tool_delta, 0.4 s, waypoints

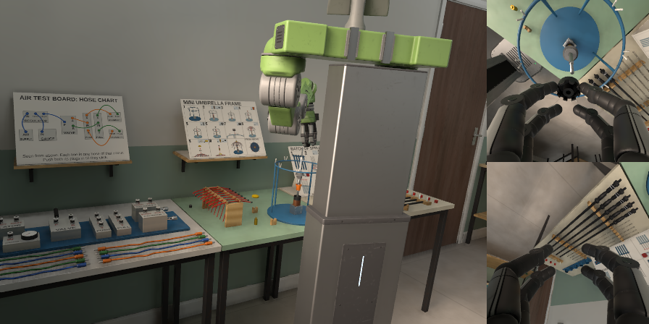R 718 261 1697, 21 88 42, -95 9 30, 39, tips 18 -28 147, 18 27 146, -18 27 146, -18 -27 146. L 329 277 1734, 16 98 -6, 36 0 93, 29, tips 18 23 146, 18 -22 146, -18 -16 145, -18 16 145. Base. Camera 639, 2 22 98, 100 -7 0

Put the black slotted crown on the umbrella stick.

R500500500t500500500i500501501m500501501r500499501 L514505502500500502484t500493498i498510497m500503499r500497499 B500500500
